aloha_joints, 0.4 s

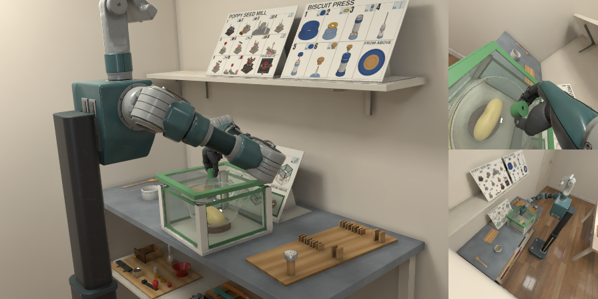R joints 56 22 -73 107 55 -61 -2, 454 139 237, 13 3 -99, 20 98 6, 23, tips 16 28 124, 23 68 125, 6 63 125, -10 43 56, -22 41 51. Torso joints 907. Base. Camera -510 -1212 710, 59 78 -23, 79 -61 -5
[0.982, 0.385, -1.269, 1.872, 0.959, -1.064, -0.043, 0.24, 0.016, 0.028, 0.124, 0.023, 0.068, 0.125, 0.006, 0.063, 0.125, -0.010, 0.043, 0.056, -0.022, 0.041, 0.051, 0.907, 0.000, 0.000, 0.000]

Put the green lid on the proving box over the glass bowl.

[0.959, 0.387, -1.279, 1.859, 0.935, -1.042, -0.045, 0.09, 0.018, 0.044, 0.119, 0.022, 0.055, 0.121, 0.006, 0.059, 0.123, -0.010, 0.043, 0.056, -0.021, 0.041, 0.051, 0.907, 0.000, 0.000, 0.000]
